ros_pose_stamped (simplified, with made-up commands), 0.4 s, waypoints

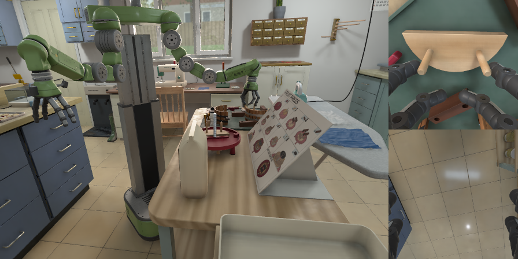R 393 -546 217, 0 0 -100, 84 55 0, 126, tips 18 -74 147, 18 74 147, -18 74 147, -18 -74 147. L 403 585 73, 3 -18 -98, 99 17 0, 75, tips 18 46 146, 18 -44 146, -18 -15 143, -18 15 143. Base. Camera 1333 -580 462, -75 55 -37, 60 80 -3
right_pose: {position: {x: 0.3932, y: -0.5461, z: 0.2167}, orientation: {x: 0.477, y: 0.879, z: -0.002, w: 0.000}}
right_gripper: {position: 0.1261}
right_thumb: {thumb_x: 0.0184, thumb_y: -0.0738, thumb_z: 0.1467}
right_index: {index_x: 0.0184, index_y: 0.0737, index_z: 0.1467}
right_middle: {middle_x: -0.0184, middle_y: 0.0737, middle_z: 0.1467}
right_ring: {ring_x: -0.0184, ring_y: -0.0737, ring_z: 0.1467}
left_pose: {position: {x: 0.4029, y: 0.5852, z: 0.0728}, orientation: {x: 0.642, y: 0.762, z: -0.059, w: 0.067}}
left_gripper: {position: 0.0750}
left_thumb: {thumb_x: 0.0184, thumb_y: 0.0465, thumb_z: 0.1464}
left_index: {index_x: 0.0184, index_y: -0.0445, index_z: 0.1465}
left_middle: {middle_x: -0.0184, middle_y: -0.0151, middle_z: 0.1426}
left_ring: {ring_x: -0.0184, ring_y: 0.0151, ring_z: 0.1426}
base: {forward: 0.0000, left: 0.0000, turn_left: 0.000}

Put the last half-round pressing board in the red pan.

right_pose: {position: {x: 0.3932, y: -0.5462, z: 0.2167}, orientation: {x: 0.477, y: 0.879, z: -0.002, w: 0.000}}
right_index: {index_x: 0.0184, index_y: 0.0736, index_z: 0.1467}
right_middle: {middle_x: -0.0184, middle_y: 0.0736, middle_z: 0.1467}
left_pose: {position: {x: 0.4030, y: 0.5856, z: 0.0770}, orientation: {x: 0.642, y: 0.762, z: -0.059, w: 0.067}}
left_gripper: {position: 0.0600}
left_thumb: {thumb_x: 0.0184, thumb_y: 0.0317, thumb_z: 0.1454}
left_index: {index_x: 0.0184, index_y: -0.0229, index_z: 0.1435}
left_middle: {middle_x: -0.0184, middle_y: -0.0115, middle_z: 0.1419}
left_ring: {ring_x: -0.0184, ring_y: 0.0115, ring_z: 0.1419}
